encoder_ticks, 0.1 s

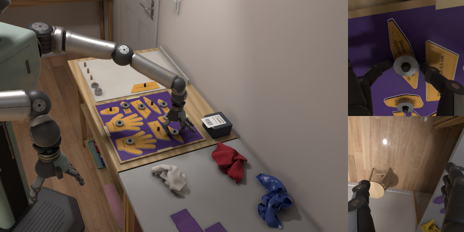R joints 139 47 -131 111 -77 29 85, 491 -302 338, 0 0 -100, 50 87 0, 126, tips 0 -75 145, 23 74 147, 0 74 147, -23 74 147. L joints 81 29 -118 32 -65 23 133, 655 436 34, 0 0 -100, -84 -54 0, 49, tips 0 34 145, 23 -100 132, 0 -32 147, -23 -102 130. Torso joints 788. Base. Camera 972 -829 1197, -20 75 -63, 94 33 10
3631,2580,556,3308,1173,2373,3018,126,0,-75,145,23,74,147,0,74,147,-23,74,147,2973,2372,701,2408,1314,2304,3564,49,0,34,145,23,-100,132,0,-32,147,-23,-102,130,788,0,0,2048

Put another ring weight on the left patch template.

3631,2580,556,3309,1173,2373,3019,126,0,-75,145,23,74,147,0,74,147,-23,74,147,2991,2391,716,2441,1298,2285,3566,60,0,41,145,23,-104,129,0,-39,147,-23,-102,130,788,0,0,2048
